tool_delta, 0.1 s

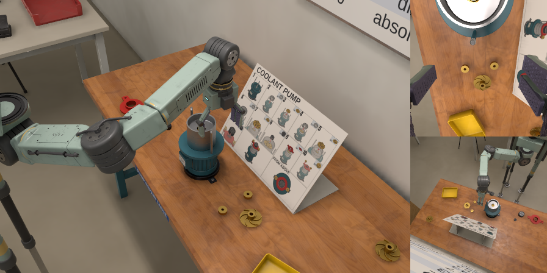R 42 810 912, 0 100 0, 87 0 50, 103. Base. Camera 1809, 0 68 73, 100 0 0

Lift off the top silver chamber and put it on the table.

R548496480500500500500 B500500500
